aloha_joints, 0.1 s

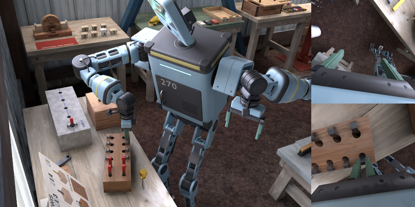R joints 99 38 -105 126 -108 78 -40, 339 -135 83, 0 0 -100, -76 -65 0, 13. L joints 34 101 11 128 -65 104 -139, 290 405 362, 0 0 -100, 0 -100 0, 110. Torso joints 471. Base. Camera 1240 649 1095, -68 -47 -56, -58 81 3
[0.586, 1.765, 0.187, 2.237, -1.126, 1.807, -2.430, 1.00, 1.735, 0.664, -1.827, 2.205, -1.880, 1.367, -0.690, 0.12, 0.471, 0.000, 0.000, 0.000]

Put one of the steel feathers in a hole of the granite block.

[0.588, 1.764, 0.186, 2.238, -1.126, 1.808, -2.430, 1.00, 1.748, 0.668, -1.816, 2.216, -1.860, 1.378, -0.689, 0.00, 0.471, 0.000, 0.000, 0.000]
